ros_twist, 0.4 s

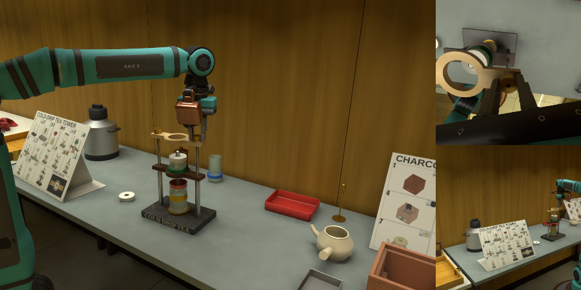R 460 -337 307, 0 0 -100, 17 -99 0, 26. Base. Camera -437 -763 610, 88 35 -32, 37 -93 1

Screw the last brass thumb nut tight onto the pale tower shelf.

twist: {linear: {x: 0.001, y: 0.000, z: 0.000}, angular: {x: 0.00, y: 0.00, z: -1.06}}
gripper: {position: 0.000}
cmd_vel: {linear: {x: 0.000, y: 0.000}, angular: {z: 0.000}}
